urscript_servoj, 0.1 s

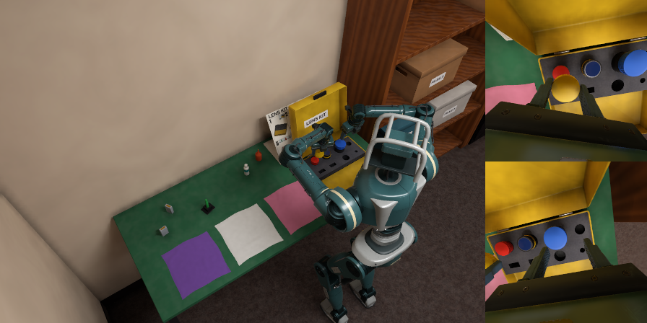R joints 87 54 -88 108 78 -83 55, 483 -241 152, 21 0 -98, -1 -100 0, 66. L joints 101 5 -109 84 94 -68 56, 485 -51 134, 18 -6 -98, -39 -92 -2, 50. Torso joints 431. Base. Camera -553 930 1764, 57 -29 -77, -52 -85 -7
servoj([1.5192, 0.9496, -1.5399, 1.8848, 1.3693, -1.4506, 0.9586]) # right
rq_move(102) # right
servoj([1.7695, 0.0815, -1.9104, 1.4648, 1.6413, -1.1799, 0.9718]) # left
rq_move(138) # left
set_torso([0.431])
set_base([0.000, 0.000, 0.0000])

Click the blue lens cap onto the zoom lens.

servoj([1.5314, 1.0161, -1.5227, 1.9113, 1.3914, -1.4655, 0.9157]) # right
rq_move(106) # right
servoj([1.7251, -0.0410, -1.8910, 1.3135, 1.6395, -1.1951, 0.9520]) # left
rq_move(160) # left
set_base([0.000, 0.000, 0.0001])
